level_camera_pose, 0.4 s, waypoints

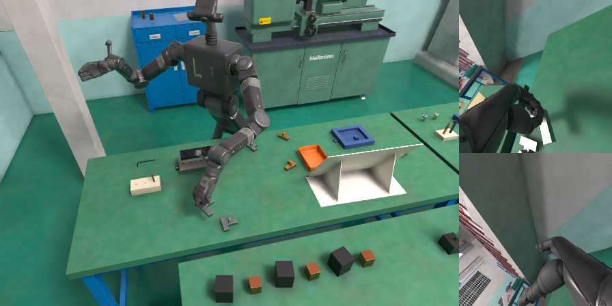R -627 604 1294, 39 -14 -91, -92 -11 -38, 96, tips 15 -12 123, 21 106 124, 4 106 125, -13 107 122, -28 104 102. L -135 980 830, 0 100 0, 61 0 79, 4, tips 15 -37 124, 24 -54 125, 5 -58 125, -10 -40 61, -20 -38 55. Base. Camera 1081, -1 65 76, 100 2 0
R343651573539486409408489462096t500500500i500500500m500500500r500500500l500500500 L466745458500600500561500579004t500500500i500500500m500500500r500500500l500500500 B500500500

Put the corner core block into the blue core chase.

L466742458500600500561500579000t502485495i498508497m500507497
